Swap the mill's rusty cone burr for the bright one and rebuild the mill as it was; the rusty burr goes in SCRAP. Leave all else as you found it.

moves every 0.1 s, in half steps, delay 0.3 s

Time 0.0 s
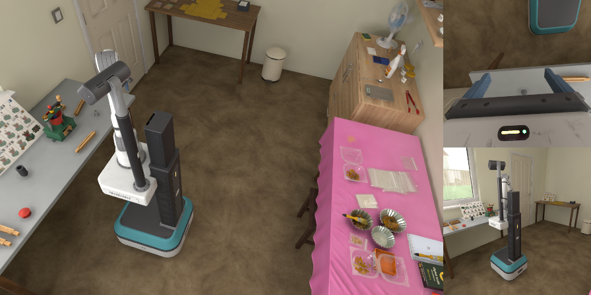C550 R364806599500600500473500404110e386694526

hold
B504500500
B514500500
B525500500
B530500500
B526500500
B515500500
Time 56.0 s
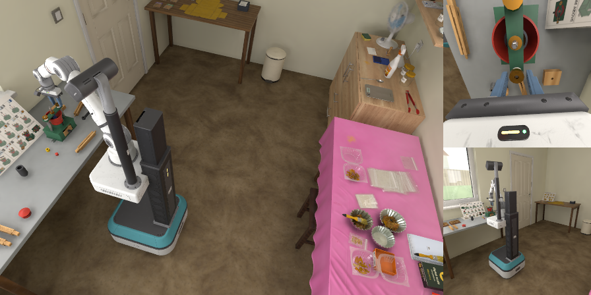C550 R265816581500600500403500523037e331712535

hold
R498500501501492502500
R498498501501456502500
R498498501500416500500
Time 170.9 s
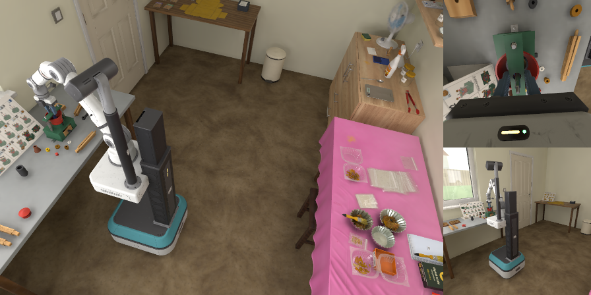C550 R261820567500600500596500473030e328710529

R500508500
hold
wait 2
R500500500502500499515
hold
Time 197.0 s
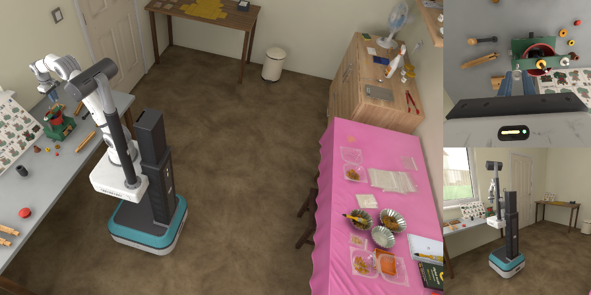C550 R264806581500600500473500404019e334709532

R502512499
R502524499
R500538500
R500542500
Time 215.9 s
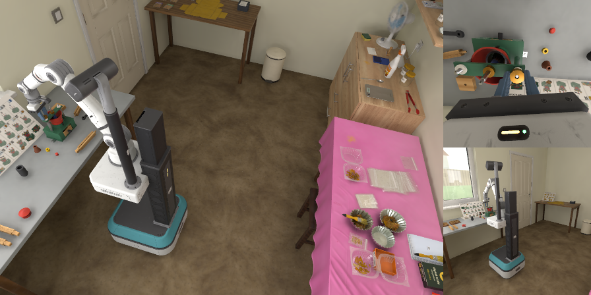C550 R257816552500600500478500403027e329707521

R500500500500608500500
R500500500502606499500
R500500500502606499500
R500500500500608500500
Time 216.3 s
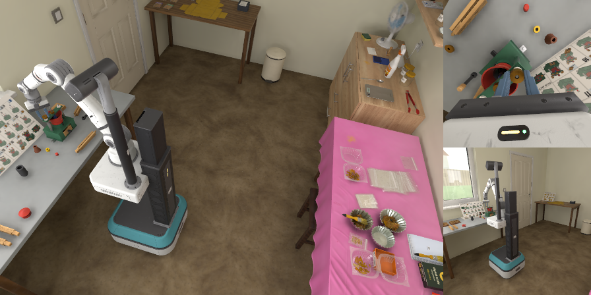C550 R257816552500600500415500447027e329707521

R500500500500608500500
R500500500500608500500
R500502500500608500500
R500502500500608500500
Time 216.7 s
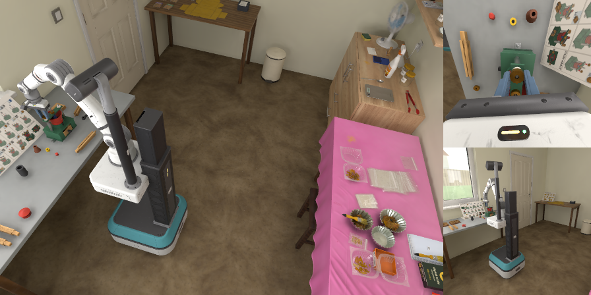C550 R257816552500600500402500522027e329707521

R500502500500608500500
R500502500500608500500
R500502500500602500500
R500502500500564500500
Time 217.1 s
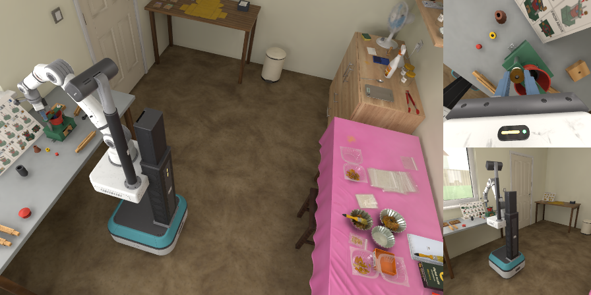C550 R257816552500600500447500585027e329707521

R500500500500524500500
hold
hold
R500500500499500498510
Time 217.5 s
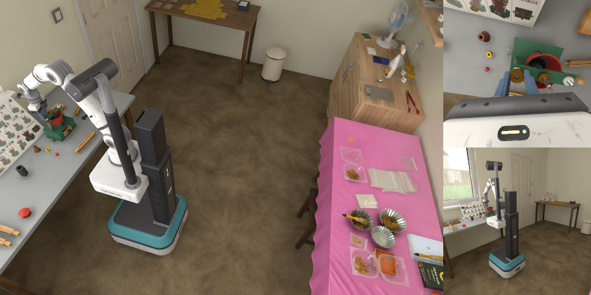C550 R257816552500600500501500600027e329707521

hold
R500500500500500500500
R500500500
R500500500500492500500
R500500500500456500500
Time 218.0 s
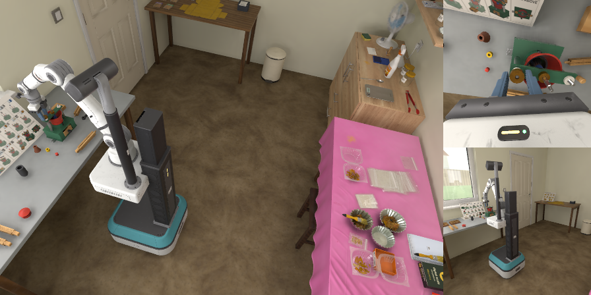C550 R257816552500600500502500600037e328708521

R500500500500418500500
R502500499500398500500
R502500499500392500500
R500500500500392500500
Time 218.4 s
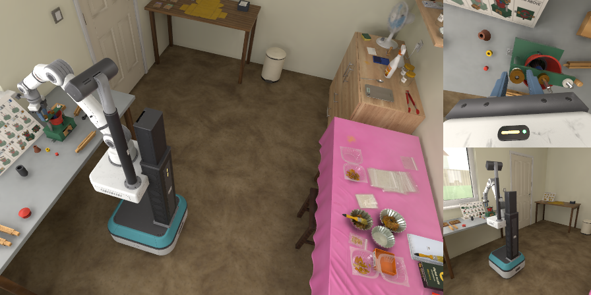C550 R256816552500600500489500599037e328708521

R500498500500392500500
R500498500499392498500
R500500500499392498500
R500500500498392501500
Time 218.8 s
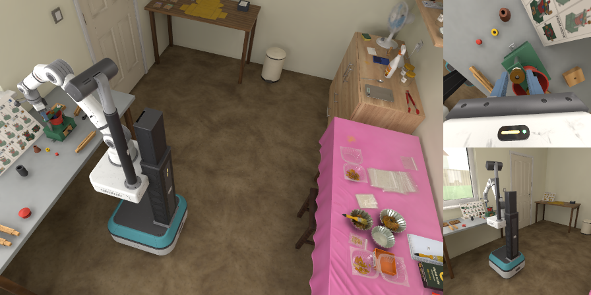C550 R257816552500600500424500564037e329708521

R500500500498392501500
R500498500500392500500
R500500500500392500500
R500500500500394500500
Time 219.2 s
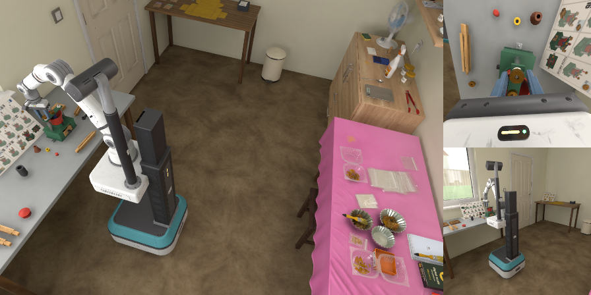C550 R256816552500600500400500491037e328708521

R503500500500394500500
R500500500500392500500
R500500500499392498500
R500500500499392498500
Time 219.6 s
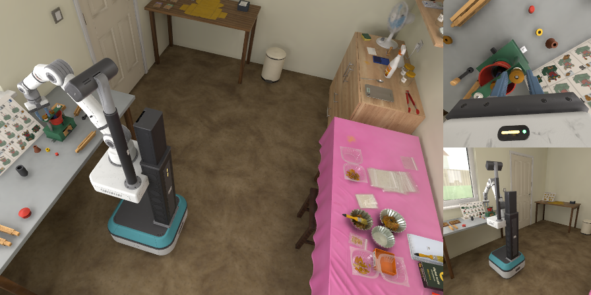C550 R256816552500600500436500423037e329708521

R500500500500392500500
R500498500498392501500
R502498499500392500500
R500500500500392500500
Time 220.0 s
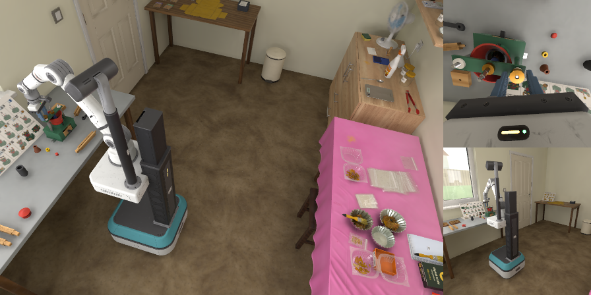C550 R257817552500600500509500400037e328708521

R500500500500392500500
R500500500500394500500
R500500500500394500500
R500500500498392501500
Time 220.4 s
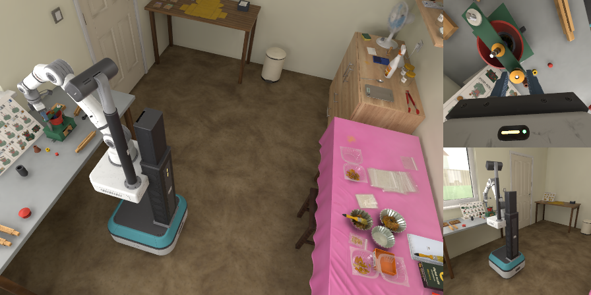C550 R257816552500600500577500436037e328708521

R500500500498392501500
R503498500500392500500
R502498499500400500500
R500500500500436500500
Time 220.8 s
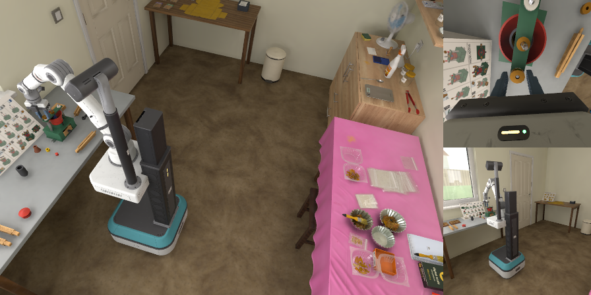C550 R256816552500600500600500509037e328708521

R500500500500476500500
R500500500500496500500
R500500500500500500463
R500500500
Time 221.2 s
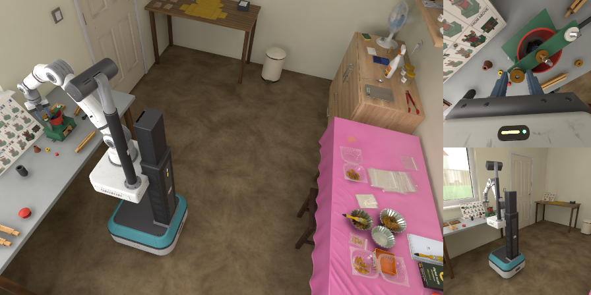C550 R257816552500600500573500568037e329708521

hold
hold
R500498500500508500500
R500498500500544500500
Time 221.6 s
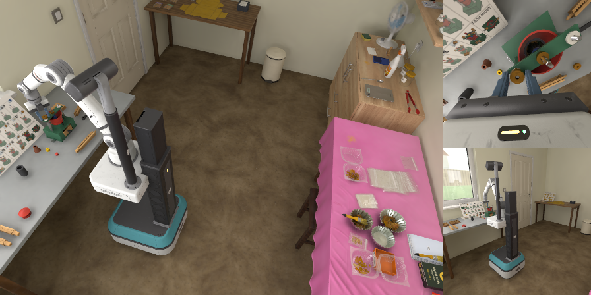C550 R257817552500600500572500569028e328708521

R500498500500584500500
R500498500500604500500
R500498500500606500500
R500498500500606500500
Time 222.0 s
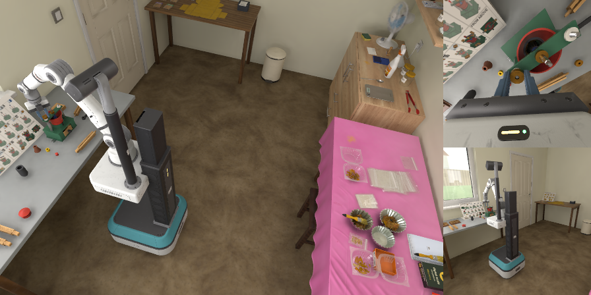C550 R257817552500600500580500560027e328708521

R500498500502608499500
R500498500502608499500
R500498500502608499500
R500498500502608499500
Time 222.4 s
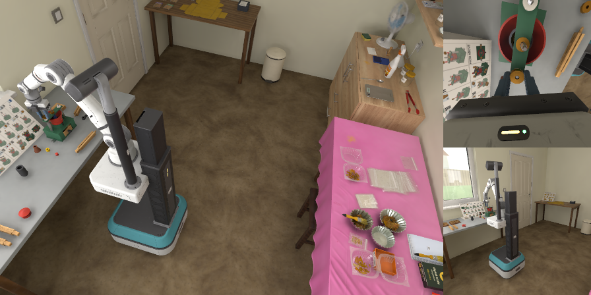C550 R257817552500600500599500488027e329708521

R500500500502608499500
R500500500502608499500
R500500500502608499500
R500500500502608499500
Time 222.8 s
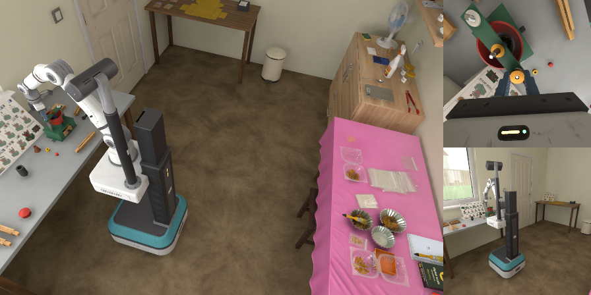C550 R257817552500600500561500421027e329708521

R500500500502608499500
R500500500502608499500
R500500500502608499500
R500500500502608499500
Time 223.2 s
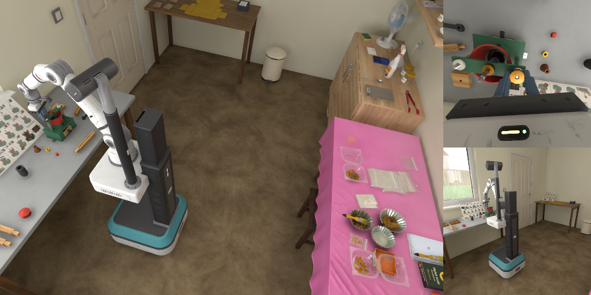C550 R257817552500600500487500401027e328708521

R500500500502608499500
R500500500502608499500
R500500500502608499500
R500500500502608499500
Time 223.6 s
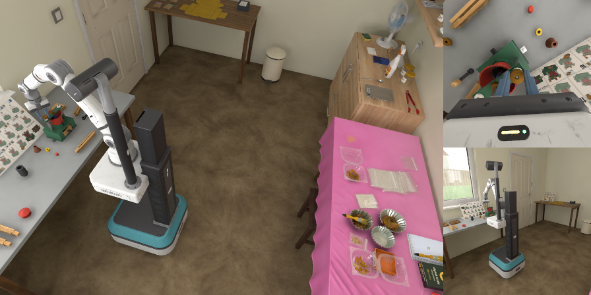C550 R257817552500600500421500439027e329708521

R500500500502608499500
R500500500500606497500
R500500500500606497500
R500500500502608499500
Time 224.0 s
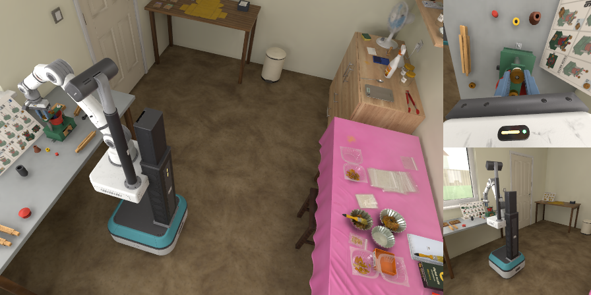C550 R257817552499600500401499513027e329708521

R500500500500608500500
R500500500500608500500
R500500500500602500500
R500500500500566500500
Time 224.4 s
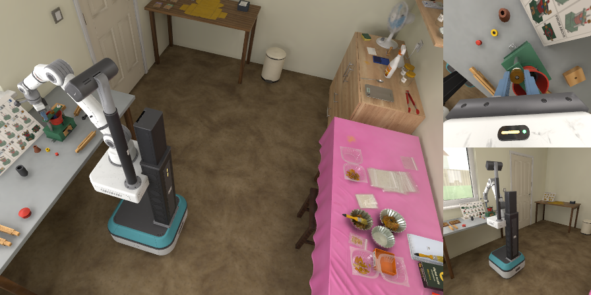C550 R257817552500600500439500579027e328708521

hold
hold
hold
R500500500500500500510
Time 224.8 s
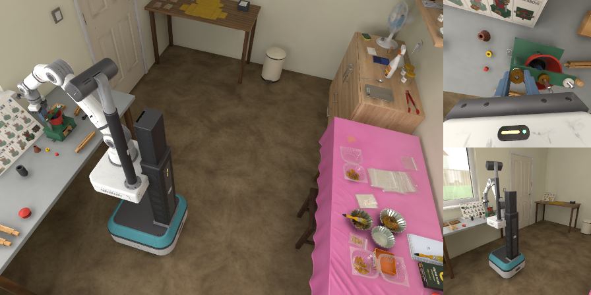C550 R257817552500600500500500600027e328708521

hold
hold
hold
hold
hold
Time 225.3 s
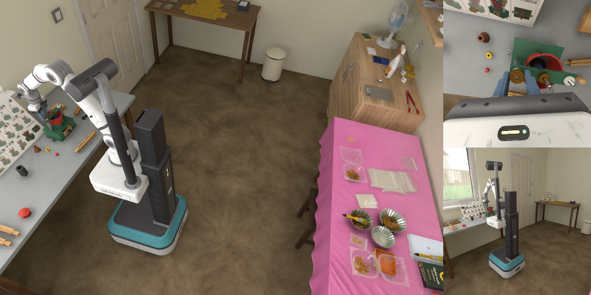C550 R257817552500600500502500600035e328708521

R500498500500476500500
R500498500500434500500
R502500499500404500500
R502500499500394500500
R500500500499392498500
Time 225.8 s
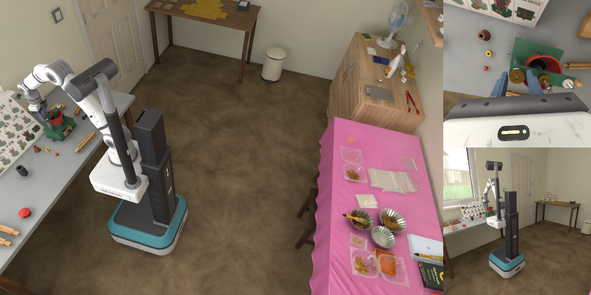C550 R256817552500600500489500599037e328708521

R500500500499392498500
R500500500500394500500
R500500500498394501500
R500500500498392501500
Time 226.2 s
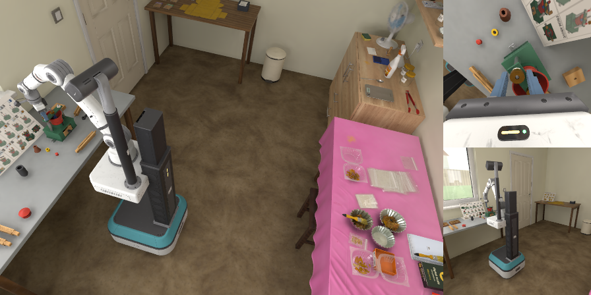C550 R257817552500600500423500564037e328708521

R500500500500392500500
R500498500500392500500
R502498499500392500500
R501500502500392500500
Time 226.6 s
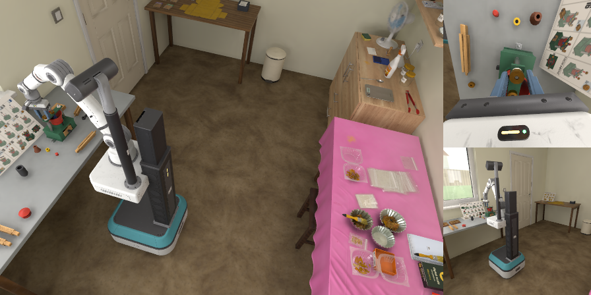C550 R256817552500600500400500491037e328708521

R500500500500392500500
R500500500500392500500
R500500500500392500500
R500500500499392498500
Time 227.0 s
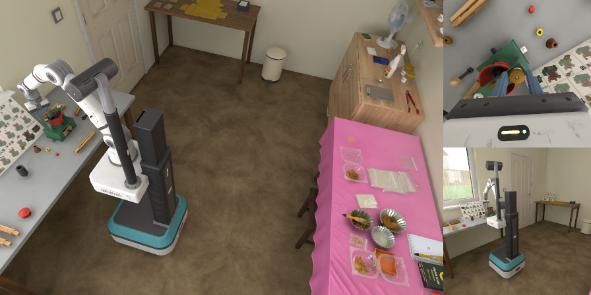C550 R257817552500600500436500423037e328708521

R500500500499394498500
R500500500500394500500
R502500499498392501500
R502500499498392501500
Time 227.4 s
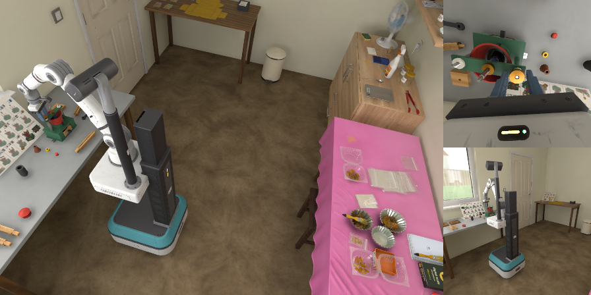C550 R256817552500600500509500400037e328708521

R501500502500392500500
R500500500500392500500
R500500500500392500500
R500500500500392500500
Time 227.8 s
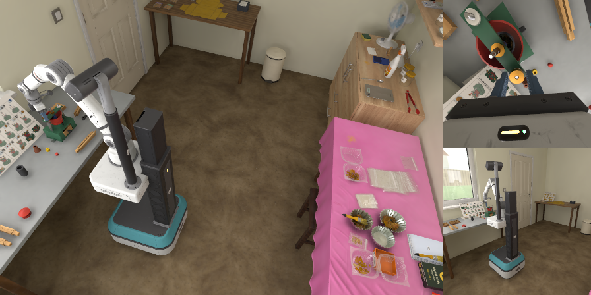C550 R257817552500600500576500436037e328708521

R500500500500392500500
R500500500498392501500
R500500500498394501500
R500500500500416500500
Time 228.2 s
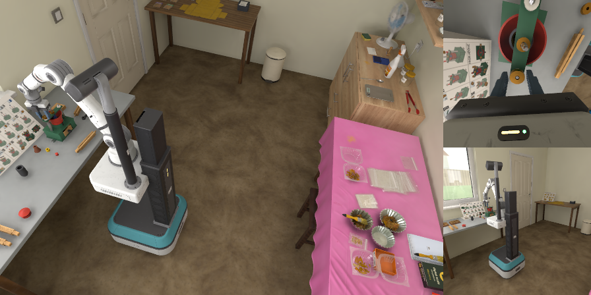C550 R257817552500600500600500509037e328708521

R502498499500458500500
R500498500500488500500
hold
R500500500500500500463
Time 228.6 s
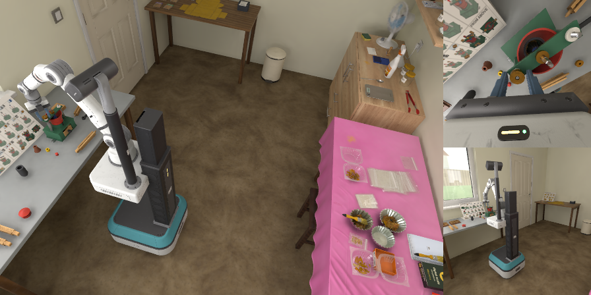C550 R256817552500600500573500568037e328708521

hold
hold
hold
hold
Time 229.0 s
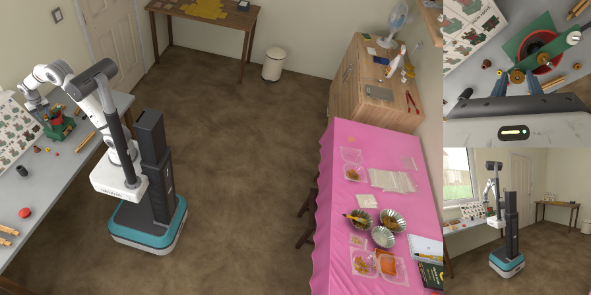C550 R257817552500600500572500570035e328708521

hold
R500500500500524500500
R500500500500566500500
R500500500500596500500
R500500500500606500500
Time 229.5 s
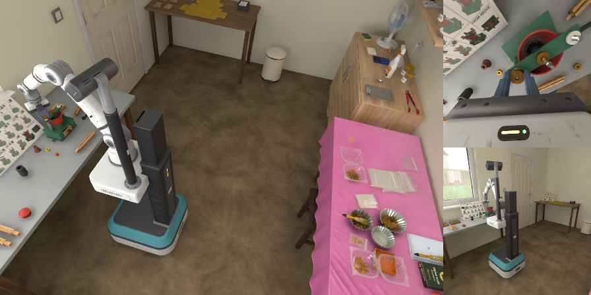C550 R257817552500600500572500570027e328708521

R500500500502608499500
R500500500502608499500
R500500500502608499500
R500500500502608499500
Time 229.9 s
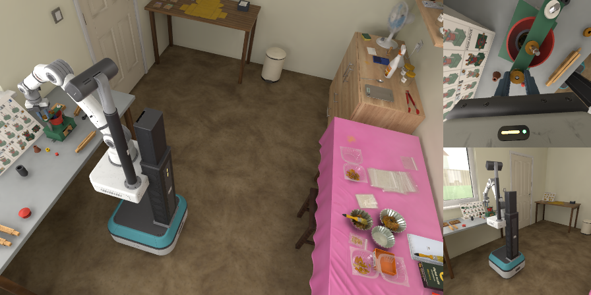C550 R257817552500600500599500517027e328708521

R500500500502608499500
R500500500502608499500
R500500500502608499500
R500500500502608499500
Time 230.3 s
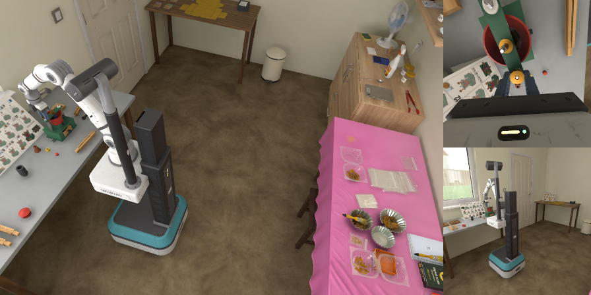C550 R257817552500600500582500442027e328708521

R500500500502608499500
R500500500502608499500
R500500500502608499500
R500500500502608499500
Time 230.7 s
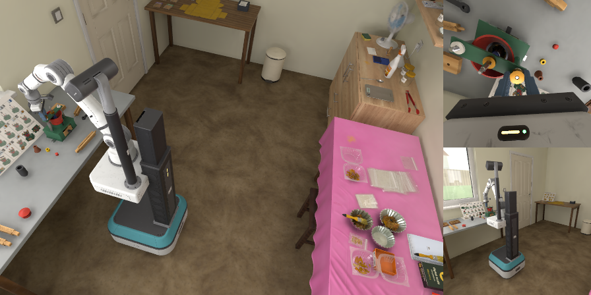C550 R257817552500600500517500401027e328708521

R500500500502608499500
R500500500502608499500
R500500500502606499500
R500500500502606499500
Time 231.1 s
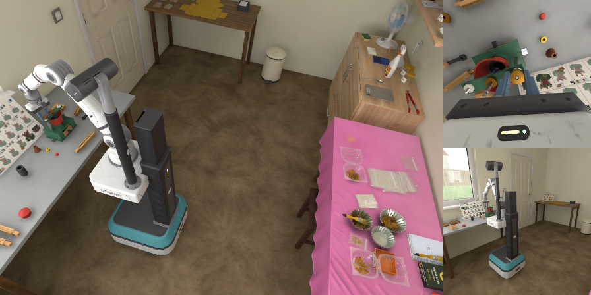C550 R257817552500600500442500419027e328708521

R500500500500608497500
R500500500500608497500
R500500500502608499500
R500500500502608499500
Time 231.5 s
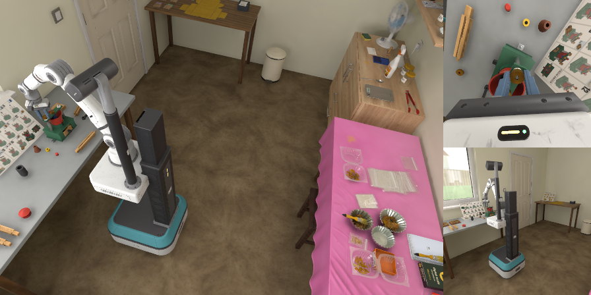C550 R257817552499600500401500483027e328708521

R500500500500608500500
R500500500500608500500
R500500500500608500500
R500500500500608500500
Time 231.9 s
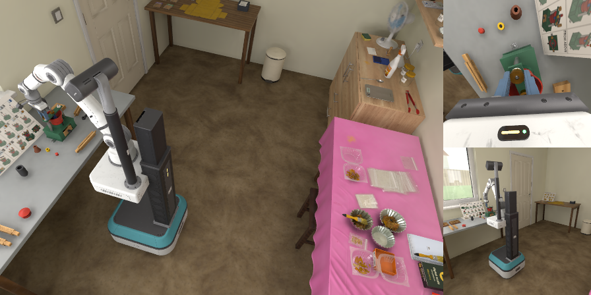C550 R257817552500600500418500558027e328708521

R500500500500584500500
R500500500500544500500
hold
hold
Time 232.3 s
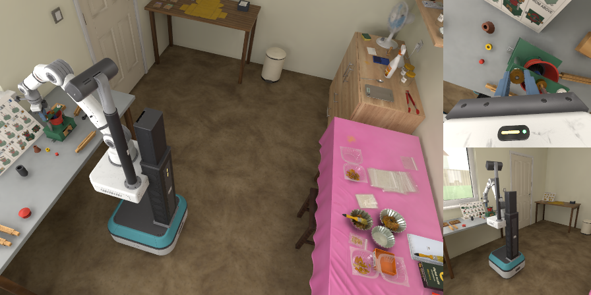C550 R257817552500600500483500599027e328708521

hold
R500500500500500500510
hold
hold
hold
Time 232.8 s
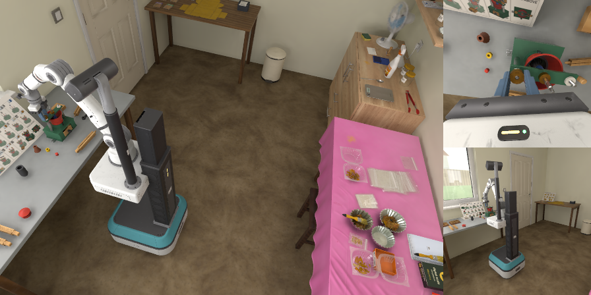C550 R257817552500600500502500600027e328708521

R500500500500476500500
R500500500500434500500
R500500500499404498500
R502500499500394500500
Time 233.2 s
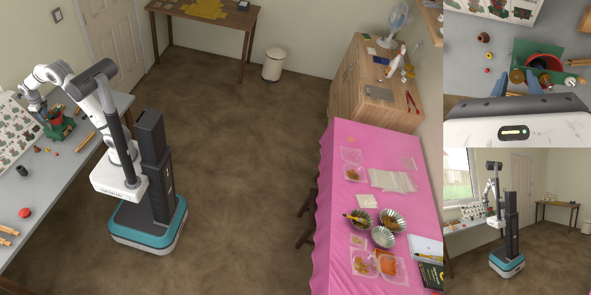C550 R257817552500600500502500600037e328708521

R500500500500392500500
R500498500500392500500
R500500500500392500500
R500500500500392500500
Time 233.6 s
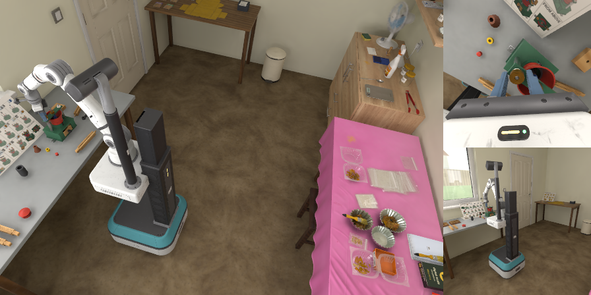C550 R257818552500600500446500584037e328708521

R502500499500392500500
R500500500499392498500
R500500500499392498500
R500500500498392501500
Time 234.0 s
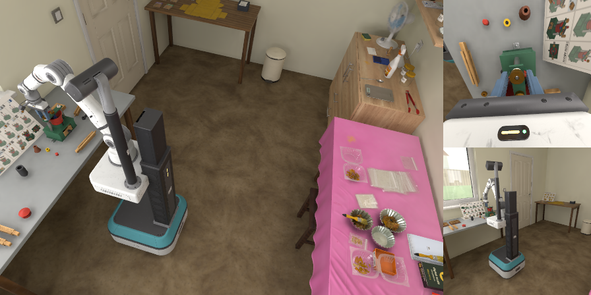C550 R257818552500600501402500521037e328708521

R502500499498392501500
R501498502500394500500
R500500500500394500500
R500500500500392500500
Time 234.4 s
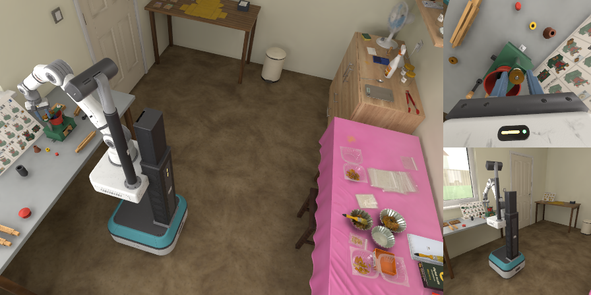C550 R256818552500600500416500445037e328708521

R500500500500392500500
R500500500500392500500
R500500500500392500500
R500500500500392500500
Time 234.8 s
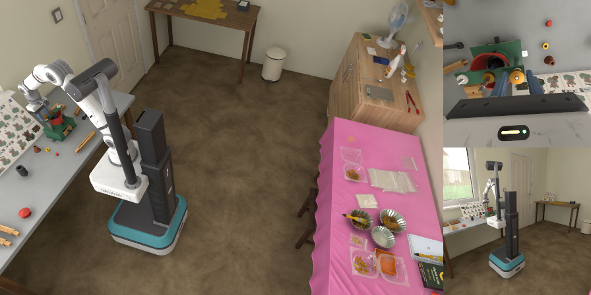C550 R257818552500600500479500402037e328708521

R500500500500416500500
R502500499500458500500
hold
hold
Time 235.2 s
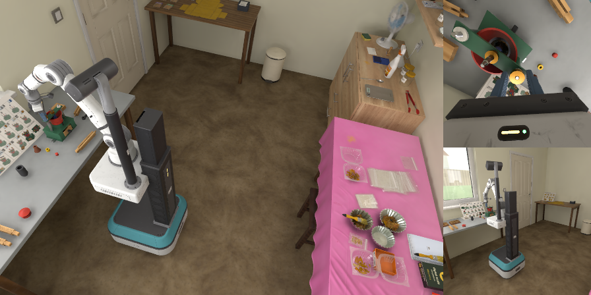C550 R256818552500600500555500416037e328708521

R500500500500500500463
hold
hold
hold
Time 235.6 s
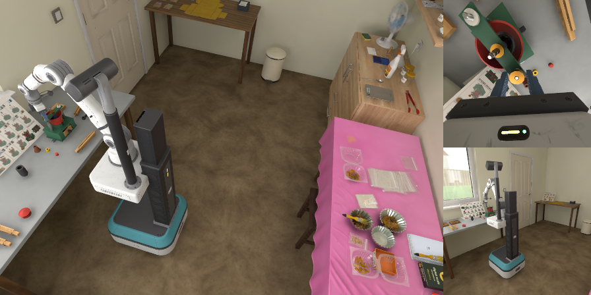C550 R257818552500600500569500428037e328708521

R500498500
hold
R500498500500524500500
R500498500500564500500
